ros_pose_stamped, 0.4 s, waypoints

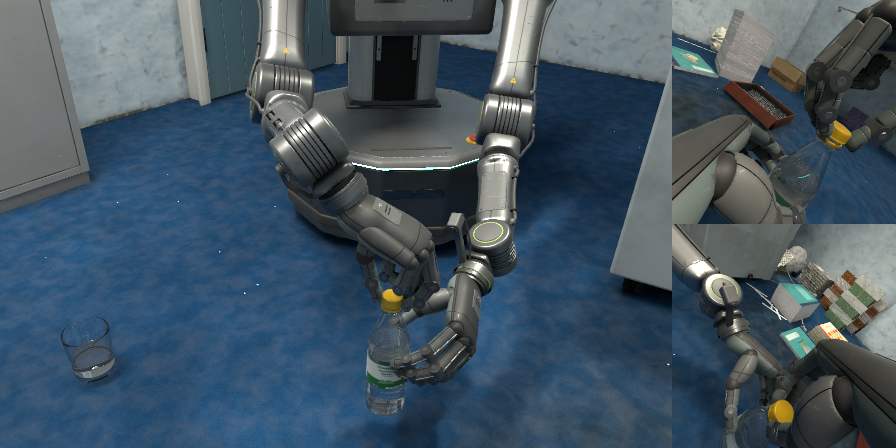R 781 -122 279, 0 0 -100, 26 96 0, 22, tips 18 33 148, 28 71 149, 7 75 149, -12 51 67, -26 50 61. L 779 -116 178, 16 -89 -42, -98 -17 0, 49, tips 18 -24 148, 25 -91 149, 5 -91 148, -15 -86 144, -32 -90 130. Camera 1418 -242 772, -86 5 -51, 6 100 0
right_pose: {position: {x: 0.7805, y: -0.1222, z: 0.2791}, orientation: {x: -0.133, y: -0.991, z: 0.000, w: 0.001}}
right_gripper: {position: 0.0220}
right_thumb: {thumb_x: 0.0183, thumb_y: 0.0335, thumb_z: 0.1479}
right_index: {index_x: 0.0276, index_y: 0.0715, index_z: 0.1490}
right_middle: {middle_x: 0.0069, middle_y: 0.0749, middle_z: 0.1491}
right_ring: {ring_x: -0.0119, ring_y: 0.0514, ring_z: 0.0666}
right_little: {little_x: -0.0261, little_y: 0.0497, little_z: 0.0607}
left_pose: {position: {x: 0.7791, y: -0.1155, z: 0.1775}, orientation: {x: 0.646, y: -0.543, z: 0.413, w: 0.344}}
left_gripper: {position: 0.0491}
left_thumb: {thumb_x: 0.0181, thumb_y: -0.0240, thumb_z: 0.1479}
left_index: {index_x: 0.0246, index_y: -0.0909, index_z: 0.1494}
left_middle: {middle_x: 0.0047, middle_y: -0.0908, middle_z: 0.1482}
left_ring: {ring_x: -0.0150, ring_y: -0.0859, ring_z: 0.1443}
left_little: {little_x: -0.0324, little_y: -0.0896, little_z: 0.1299}

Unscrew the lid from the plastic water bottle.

right_pose: {position: {x: 0.7813, y: -0.1223, z: 0.2788}, orientation: {x: -0.129, y: -0.992, z: 0.000, w: 0.002}}
right_gripper: {position: 0.0226}
right_thumb: {thumb_x: 0.0182, thumb_y: 0.0319, thumb_z: 0.1479}
right_index: {index_x: 0.0268, index_y: 0.0717, index_z: 0.1491}
right_middle: {middle_x: 0.0067, middle_y: 0.0751, middle_z: 0.1493}
right_ring: {ring_x: -0.0126, ring_y: 0.0512, ring_z: 0.0670}
right_little: {little_x: -0.0253, little_y: 0.0489, little_z: 0.0616}
left_pose: {position: {x: 0.7788, y: -0.1151, z: 0.1782}, orientation: {x: 0.645, y: -0.543, z: 0.414, w: 0.343}}
left_gripper: {position: 0.0341}
left_thumb: {thumb_x: 0.0195, thumb_y: -0.0545, thumb_z: 0.1398}
left_index: {index_x: 0.0250, index_y: -0.0731, index_z: 0.1459}
left_middle: {middle_x: 0.0052, middle_y: -0.0828, middle_z: 0.1463}
left_ring: {ring_x: -0.0145, ring_y: -0.0817, ring_z: 0.1435}
left_little: {little_x: -0.0325, little_y: -0.0897, little_z: 0.1301}
